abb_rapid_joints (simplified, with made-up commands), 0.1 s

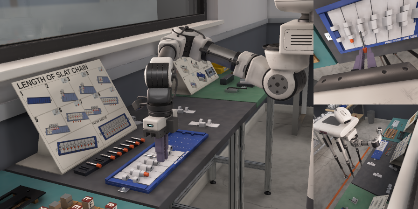R joints 9 108 -89 121 -75 82 110, 493 328 63, 1 0 -100, 0 -100 0, 10. Torso joints 617. Base. Camera 39 1139 477, 48 -83 -28, -87 -48 -5
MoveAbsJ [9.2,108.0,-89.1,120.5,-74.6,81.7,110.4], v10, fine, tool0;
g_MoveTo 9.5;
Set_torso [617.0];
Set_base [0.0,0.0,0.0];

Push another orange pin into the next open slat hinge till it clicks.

MoveAbsJ [7.2,106.9,-91.2,124.2,-76.4,79.6,115.1], v300, fine, tool0;
g_MoveTo 0.5;
Set_base [-0.2,0.1,0.0];
